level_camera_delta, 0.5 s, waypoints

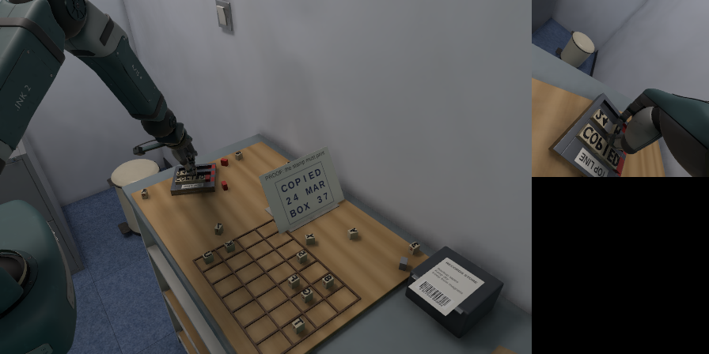R -249 602 904, 22 98 -2, -5 3 100, 9, tips 15 29 124, 15 61 126, 7 44 72. Base. Camera 655, -4 58 81, 100 6 0

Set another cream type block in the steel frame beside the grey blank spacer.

R500500500500500500504t500496500i500503500m500500501 B500500500
